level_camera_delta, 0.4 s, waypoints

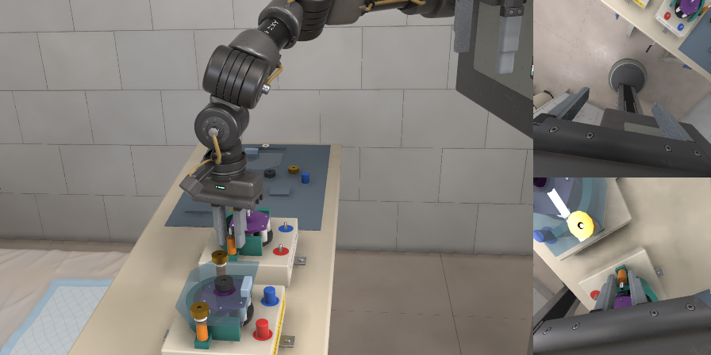R -84 540 931, 0 100 0, -92 0 38, 22. L 283 220 853, 0 100 0, -18 0 98, 110. Base. Camera 623, -2 42 91, 100 4 0

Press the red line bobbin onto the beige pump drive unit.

R500487501500500500501 L500500500 B500500500
